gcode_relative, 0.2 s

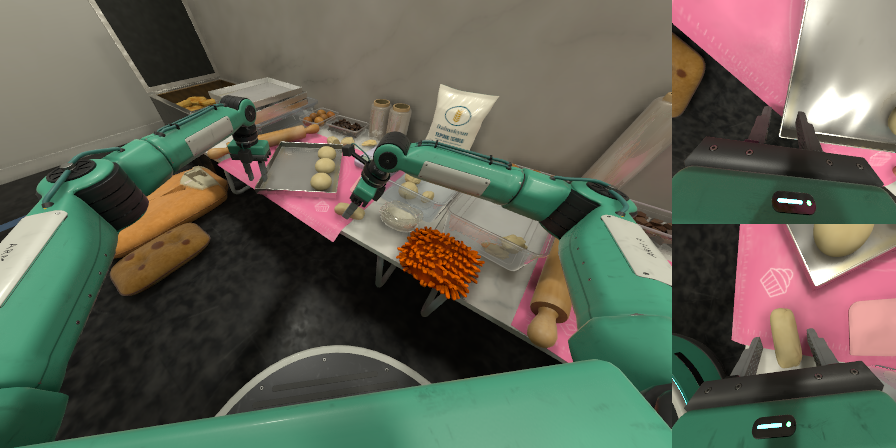R 617 -113 34, 19 37 -91, 88 -48 -1, 65. L 795 174 41, 0 0 -100, -21 -98 0, 36. Camera 134 -10 474, 69 -8 -72, -12 -99 0

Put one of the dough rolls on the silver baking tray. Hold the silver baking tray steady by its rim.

T1 G91 G1 X1.0 Y2.8 Z-11.6
T2 G91 G1 X-0.3 Y0.1 Z-9.2
